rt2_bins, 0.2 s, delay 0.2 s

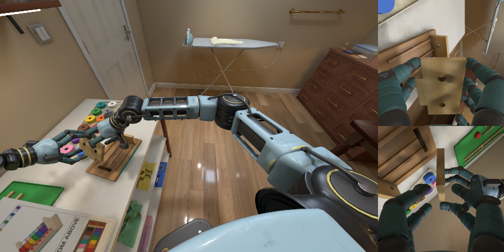R 533 163 969, 26 73 -63, -48 66 57, 32, tips 18 -24 131, 19 24 131, -19 24 131, -19 -24 131. L 576 242 931, 48 -66 -58, 34 -46 82, 67, tips 19 44 131, 19 -38 131, -19 -50 131, -19 45 131. Base. Camera 127 -31 1363, 61 -28 -74, -41 -91 0

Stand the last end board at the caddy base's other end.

0 132 138 120 128 128 128 182 128 128 128 128 128 128 128 128 128 128 128 128 128 128 128 128 128 128 142 128 126 128 128 131 128 128 131 128 128 125 128 128 128 128
